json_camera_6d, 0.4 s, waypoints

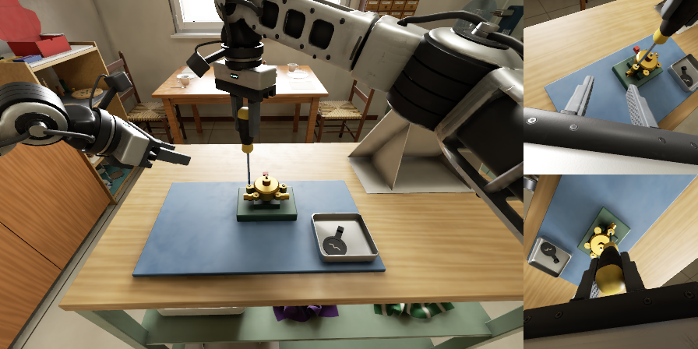R -32 -99 450, 0 76 65, -78 -41 48, 29. L -177 -42 441, 49 15 86, 75 43 -51, 48. Base. Head -6 40. Camera 479, 0 -76 -65
{"right": {"position": [-0.032, -0.099, 0.450], "rotation": [-0.628, 0.502, -0.595, -0.779, -0.407, 0.478], "gripper": 0.029}, "left": {"position": [-0.177, -0.042, 0.441], "rotation": [0.442, -0.892, -0.097, 0.748, 0.426, -0.508], "gripper": 0.048}, "base": [0.000, 0.000, 0.000], "head": [-0.099, 0.704]}

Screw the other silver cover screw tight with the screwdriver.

{"right": {"position": [-0.032, -0.098, 0.451], "rotation": [0.148, 0.639, -0.755, -0.989, 0.095, -0.113], "gripper": 0.019}, "left": {"position": [-0.178, -0.042, 0.441], "rotation": [0.442, -0.892, -0.098, 0.748, 0.426, -0.508], "gripper": 0.048}, "base": [0.000, 0.000, 0.000], "head": [-0.100, 0.704]}
